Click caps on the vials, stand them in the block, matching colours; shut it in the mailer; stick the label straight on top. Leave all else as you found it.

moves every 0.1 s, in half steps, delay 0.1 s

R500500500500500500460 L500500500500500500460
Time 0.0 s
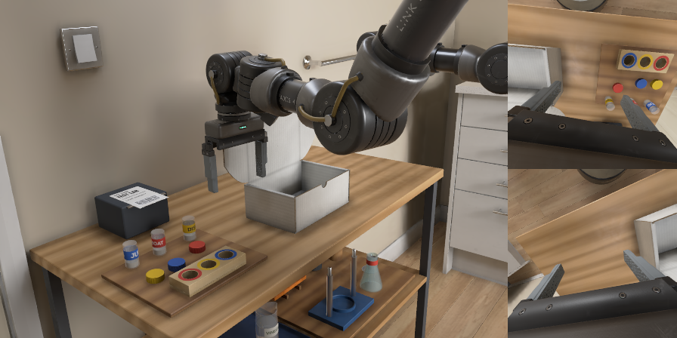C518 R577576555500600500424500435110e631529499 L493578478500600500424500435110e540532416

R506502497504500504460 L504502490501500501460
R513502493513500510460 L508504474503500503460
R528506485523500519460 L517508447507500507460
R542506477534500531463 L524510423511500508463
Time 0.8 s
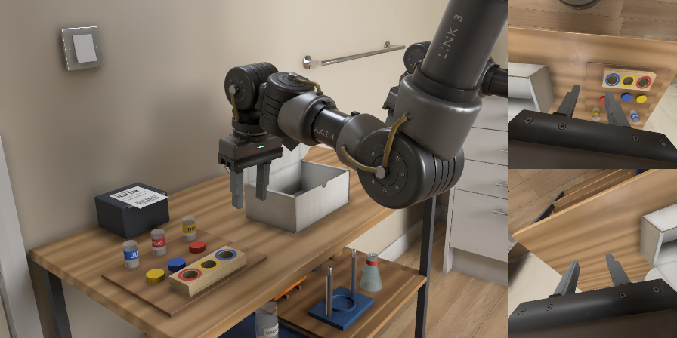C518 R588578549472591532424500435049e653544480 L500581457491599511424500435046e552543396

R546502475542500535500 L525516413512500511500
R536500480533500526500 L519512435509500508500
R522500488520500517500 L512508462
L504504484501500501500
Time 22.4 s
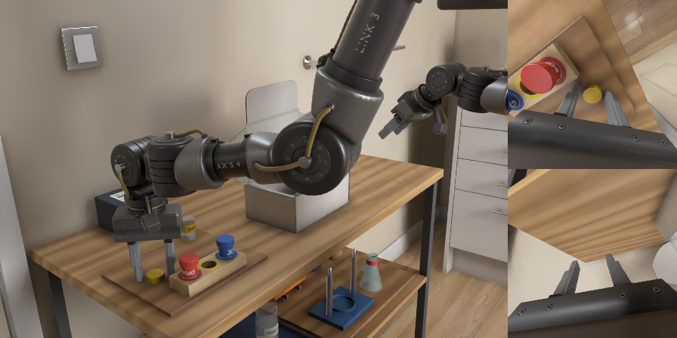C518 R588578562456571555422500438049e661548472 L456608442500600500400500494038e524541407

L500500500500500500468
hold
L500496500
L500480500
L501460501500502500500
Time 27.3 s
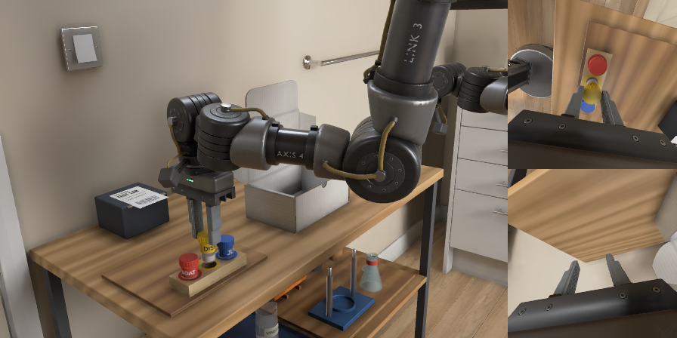C518 R588578562456571555422500438049e661548472 L480591444500600500425500566031e547546411

L499510499
L499518499499502501500
L500524500
L501528499
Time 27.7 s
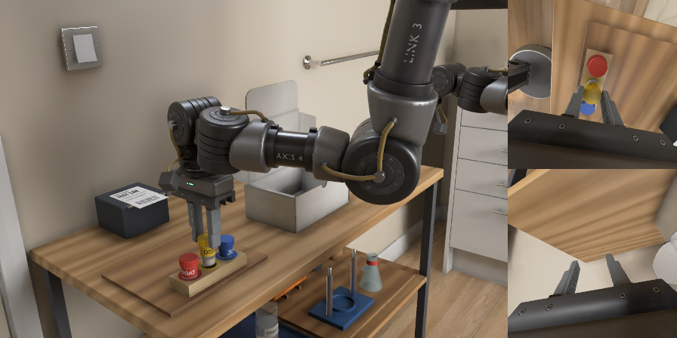C518 R588578562456571555422500438049e662548472 L480593444500600500425500566031e547546410

L501526499501500499535
L501516499
L500506500
hold
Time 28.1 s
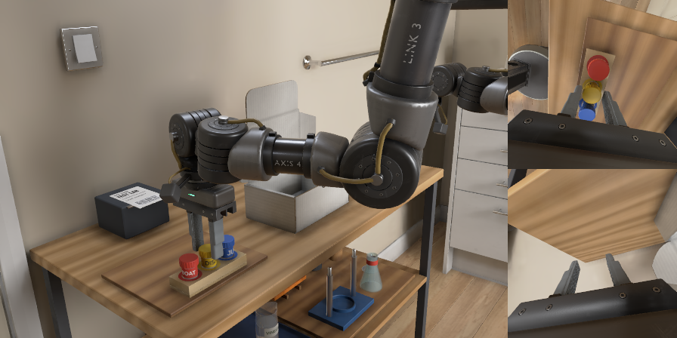C518 R588578562456571555422500438049e662548472 L480597443500600500425500567045e546546407

hold
hold
L499500499
L493508493
L487516487
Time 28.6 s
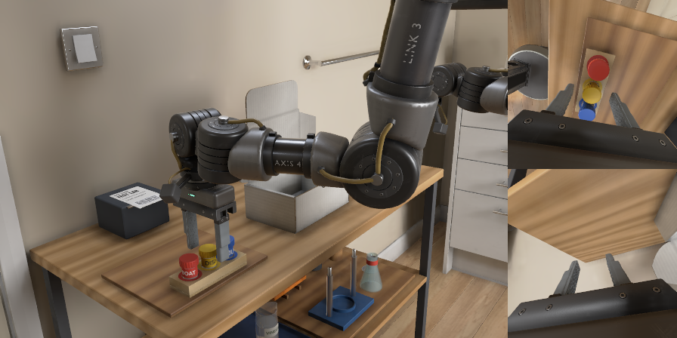C518 R588578562456571555422500438049e661548472 L480597443500600500425500567066e546546407

L480528478
L477536472
L481540476
L490536487
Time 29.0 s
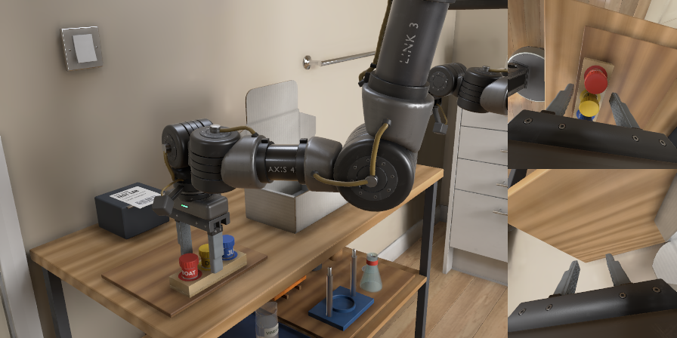C518 R588578562456571555422500438049e661548472 L477602440500600500425500567066e543546404

L499522496
L501510499
hold
L501500501499500501460
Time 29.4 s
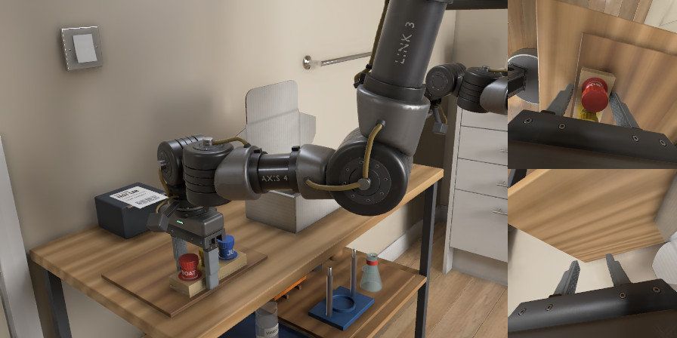C518 R588578562456571555422500438049e661548472 L476607438500600500425500567066e541546401

L500500500499500501460
L500500500500500500460
L499500499500498500460
L500500500500498500490
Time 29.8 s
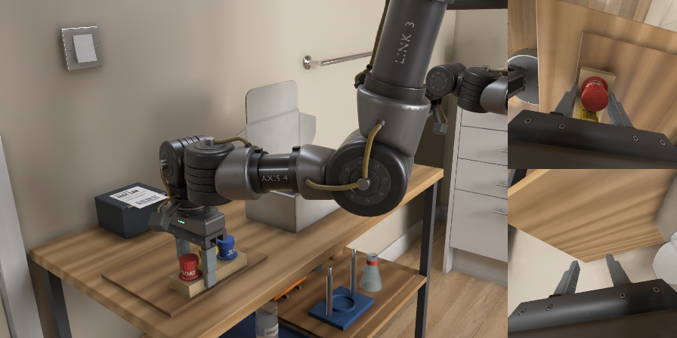C518 R588578562456571555422500438049e661548472 L476607438500600500425500567051e541546401

L500500500500500500490
L500500500500500500490e510502501
Le514504500
hold
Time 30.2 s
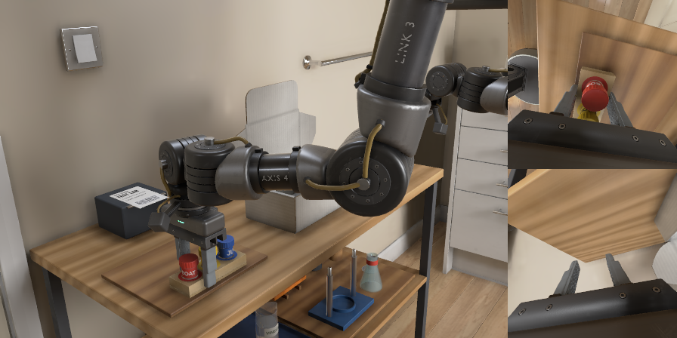C518 R588578562456571555422500438049e661548472 L476607438500600499425500566051e541546401

L501490501
L501474501
L506452511
L515434528
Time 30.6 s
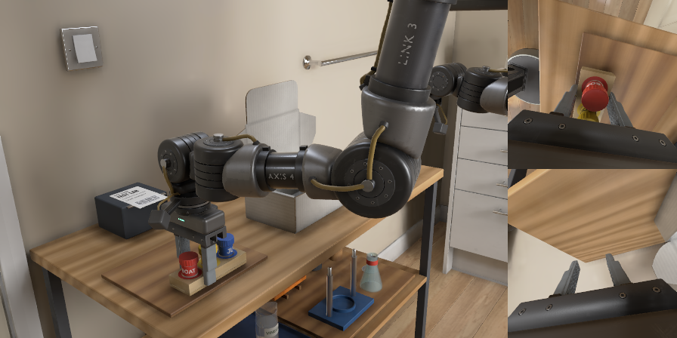C518 R588578562456571555422500438049e661548472 L476605438500600499425500566051e543547401

L526426550e513498527
L541434573e509496528
L550446587e506496528
L553454592
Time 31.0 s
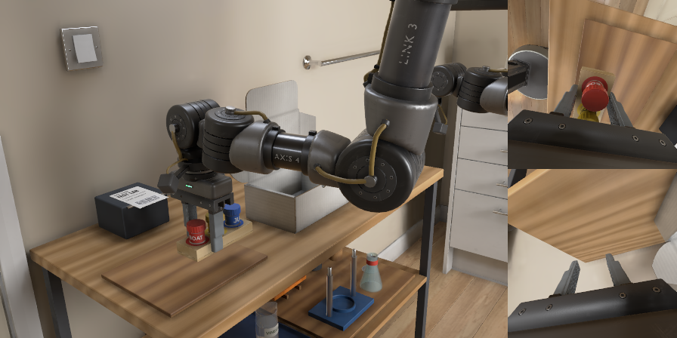C518 R588578562456571555422500438049e661548472 L480592447499600499425500566051e545547406

L554458594501500499500
L558464595
L562476594
L565486596
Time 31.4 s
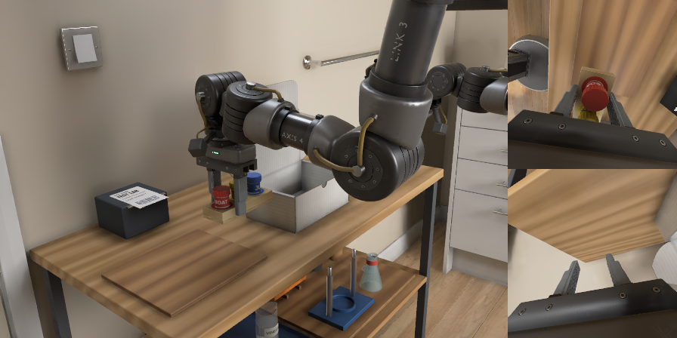C518 R588578562456571555422500438049e661548472 L491585464500600499425500566051e545545412

L568496594
L570500595
L569504592
L568504594
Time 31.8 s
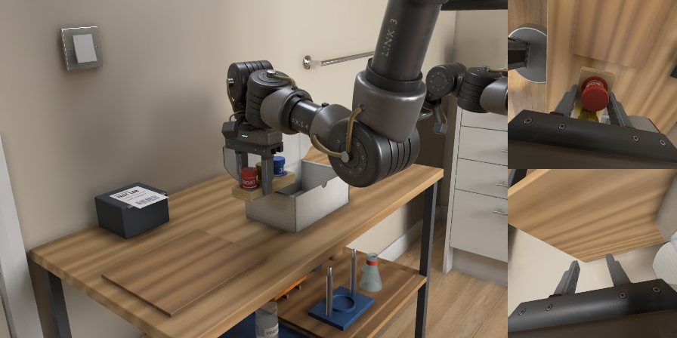C518 R588578562456571555422500438049e661548472 L503583483500600499425500566051e545544420

L568504594
L567502589
L555500575
L542500557
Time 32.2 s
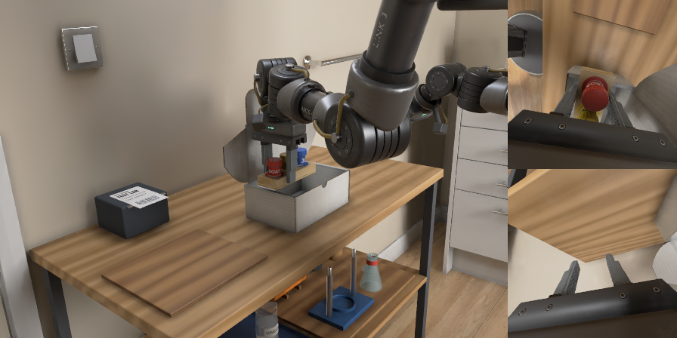C518 R588578562456571555422500438049e661548472 L516584500500600499425500566051e545540430

L526500533
hold
L503498503
hold
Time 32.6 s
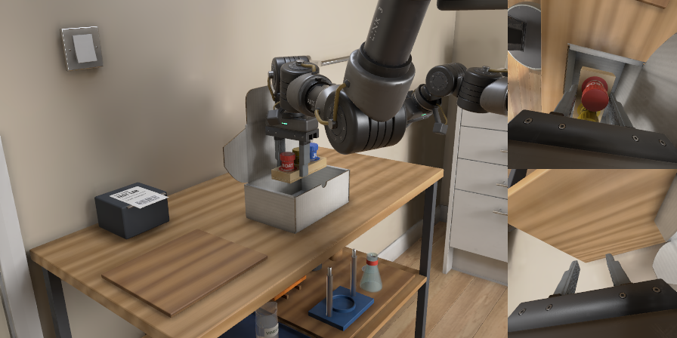C518 R588578562456571555422500438049e661548472 L522584508500600499425500566051e545538435

hold
L494514506500498500500
L489532512
L487560510
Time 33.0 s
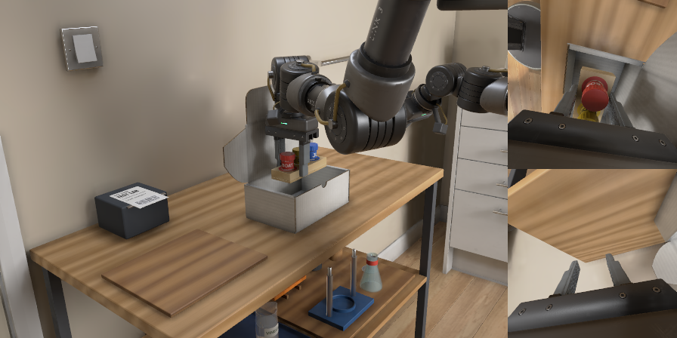C518 R588578562456571555422500438049e661548472 L522585509500600500425500566051e545537435

L493582504
L499590499
L500580497
L501560499
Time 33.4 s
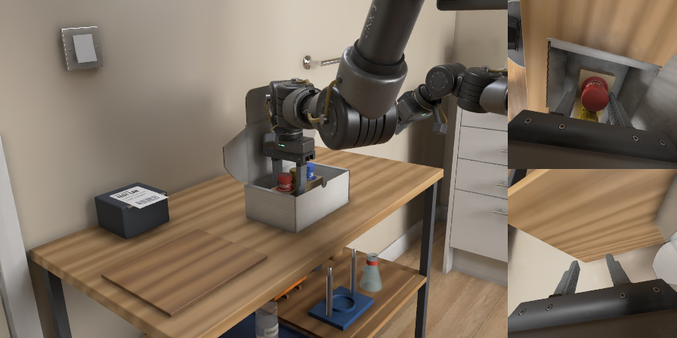C518 R588578562456571555422500438049e661548472 L521597510500600499424501565051e542536436

L500542500503500500513
L500522500
hold
hold
